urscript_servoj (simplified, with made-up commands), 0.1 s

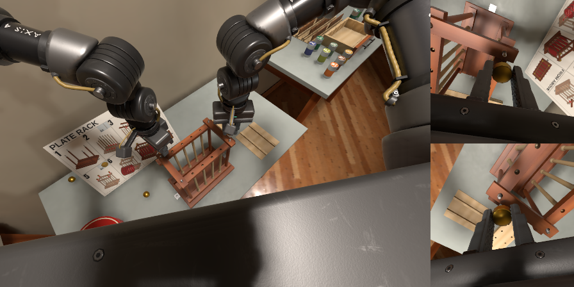R joints 108 14 -117 124 -62 3 -157, 412 -117 1094, 0 0 -100, 12 99 0, 24. L joints 104 14 -110 128 -69 1 153, 386 110 1093, 0 0 -100, 76 65 0, 26. Torso joints 898. Base. Head -11 61. Camera 114 -11 1575, 47 -9 -88, -18 -98 0
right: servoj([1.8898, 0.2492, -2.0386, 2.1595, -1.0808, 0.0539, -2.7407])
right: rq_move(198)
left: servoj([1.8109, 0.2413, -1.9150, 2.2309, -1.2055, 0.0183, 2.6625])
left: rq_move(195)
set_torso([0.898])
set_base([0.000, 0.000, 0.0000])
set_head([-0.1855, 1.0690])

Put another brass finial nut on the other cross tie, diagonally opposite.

right: servoj([1.8783, 0.2424, -2.0407, 2.1711, -1.0807, 0.0361, -2.7160])
right: rq_move(255)
left: servoj([1.7999, 0.2497, -1.9231, 2.2526, -1.2057, -0.0124, 2.6903])
left: rq_move(254)
set_base([0.000, 0.000, -0.0004])
